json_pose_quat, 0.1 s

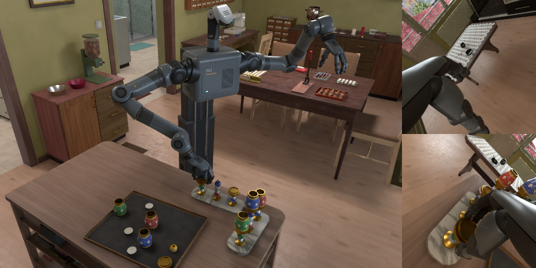R 398 -249 102, 0 0 -100, 75 66 0, 51, tips 16 12 124, 27 80 125, 6 80 125, -13 40 66. L 423 462 554, 0 0 -100, -100 0 0, 96, tips 17 13 122, 29 -106 123, 6 -107 125, -18 -107 121. Camera 1441 -857 1020, -76 43 -49, 49 87 2
{"right": {"position": [0.398, -0.249, 0.102], "rotation": [0.000, 0.412, 0.911, 0.000], "gripper": 0.051, "thumb": [0.016, 0.012, 0.124], "index": [0.027, 0.080, 0.125], "middle": [0.006, 0.080, 0.125], "ring": [-0.013, 0.040, 0.066]}, "left": {"position": [0.423, 0.462, 0.554], "rotation": [0.001, 0.707, -0.707, 0.000], "gripper": 0.096, "thumb": [0.017, 0.013, 0.122], "index": [0.029, -0.106, 0.123], "middle": [0.006, -0.107, 0.125], "ring": [-0.018, -0.107, 0.121]}}

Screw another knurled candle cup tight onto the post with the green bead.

{"right": {"position": [0.398, -0.248, 0.101], "rotation": [0.000, 0.492, 0.871, 0.001], "gripper": 0.035, "thumb": [0.016, 0.016, 0.124], "index": [0.027, 0.079, 0.125], "middle": [0.006, 0.079, 0.125], "ring": [-0.013, 0.040, 0.067]}, "left": {"position": [0.422, 0.462, 0.555]}}
